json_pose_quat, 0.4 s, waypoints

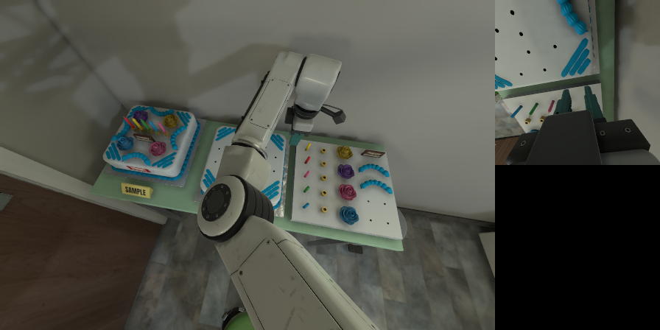R 864 112 94, 0 0 -100, 100 0 0, 28. Base. Head 10 64. Camera 503 206 579, 43 8 -90, 17 -99 0
{"arm": {"position": [0.864, 0.112, 0.094], "rotation": [0.001, 0.706, 0.708, 0.001], "gripper": 0.028}, "base": [0.000, 0.000, 0.000], "head": [0.173, 1.116]}

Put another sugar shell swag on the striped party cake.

{"arm": {"position": [0.856, -0.041, 0.085], "rotation": [0.001, 0.707, 0.707, 0.000]}}
